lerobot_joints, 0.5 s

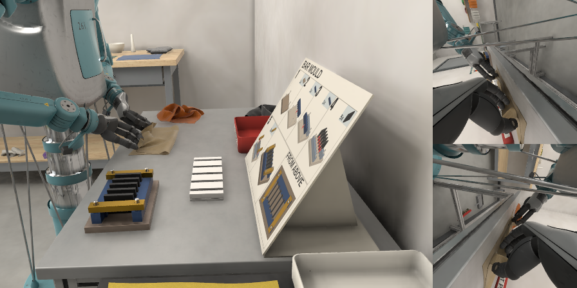R joints -28 43 -35 121 -39 -9 -14, 267 -141 24, 83 0 -56, 2 100 3, 33, tips 15 23 124, 21 70 125, 4 71 125. L joints 1 38 -72 118 -52 -35 3, 270 41 22, 83 0 -56, -2 100 -3, 32, tips 15 -23 125, 21 -70 125, 4 -70 125. Torso joints 372. Base. Camera 501 -1175 383, 0 94 -34, 100 -1 -3
{"right_j1.pos": -27.8, "right_j2.pos": 42.9, "right_j3.pos": -35.4, "right_j4.pos": 121.4, "right_j5.pos": -39.1, "right_j6.pos": -9.5, "right_j7.pos": -14.4, "right_grip.pos": 34, "right_thumb_x.pos": 15.3, "right_thumb_y.pos": 22.7, "right_thumb_z.pos": 124.4, "right_index_x.pos": 21.1, "right_index_y.pos": 70.3, "right_index_z.pos": 125.4, "right_middle_x.pos": 4.0, "right_middle_y.pos": 70.6, "right_middle_z.pos": 125.5, "left_j1.pos": 0.8, "left_j2.pos": 38.1, "left_j3.pos": -72.2, "left_j4.pos": 117.7, "left_j5.pos": -51.8, "left_j6.pos": -34.7, "left_j7.pos": 3.2, "left_grip.pos": 34, "left_thumb_x.pos": 14.9, "left_thumb_y.pos": -23.1, "left_thumb_z.pos": 124.6, "left_index_x.pos": 20.9, "left_index_y.pos": -70.3, "left_index_z.pos": 125.2, "left_middle_x.pos": 3.8, "left_middle_y.pos": -70.4, "left_middle_z.pos": 125.4, "t1.pos": 372.1, "forward.pos": 0.0, "left.pos": 0.0, "turn_left.pos": 0.0}

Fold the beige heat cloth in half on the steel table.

{"right_j1.pos": -29.9, "right_j2.pos": 48.2, "right_j3.pos": -35.3, "right_j4.pos": 126.2, "right_j5.pos": -36.3, "right_j6.pos": -12.4, "right_j7.pos": -13.0, "right_grip.pos": 34, "right_thumb_x.pos": 15.2, "right_thumb_y.pos": 22.3, "right_thumb_z.pos": 124.7, "right_index_x.pos": 21.1, "right_index_y.pos": 70.2, "right_index_z.pos": 125.4, "right_middle_x.pos": 4.0, "right_middle_y.pos": 70.5, "right_middle_z.pos": 125.5, "left_j1.pos": 0.8, "left_j2.pos": 41.5, "left_j3.pos": -73.5, "left_j4.pos": 123.4, "left_j5.pos": -46.1, "left_j6.pos": -37.7, "left_j7.pos": 0.1, "left_grip.pos": 33, "left_thumb_x.pos": 15.1, "left_thumb_y.pos": -22.7, "left_thumb_z.pos": 124.0, "left_index_x.pos": 20.8, "left_index_y.pos": -70.4, "left_index_z.pos": 125.2, "left_middle_x.pos": 3.8, "left_middle_y.pos": -70.2, "left_middle_z.pos": 125.3, "t1.pos": 372.2, "forward.pos": 0.0, "left.pos": 0.0, "turn_left.pos": 0.0}
